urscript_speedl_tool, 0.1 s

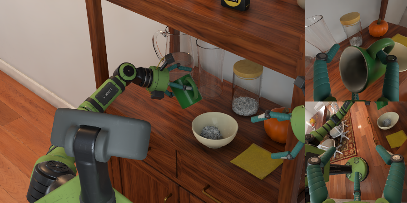R 237 747 932, -67 57 48, 58 0 81, 102. L 85 924 1416, 91 35 23, 33 -25 -91, 90. Camera 1080, -2 57 82, 100 4 0

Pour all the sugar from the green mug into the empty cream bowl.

speedl(in_tool([0.000, 0.000, 0.000, 0.00, 0.00, 0.00]), a=5) # right
rq_move(0) # right
speedl(in_tool([-0.089, -0.107, -0.006, 0.34, -0.26, 1.02]), a=5) # left
rq_move(53) # left
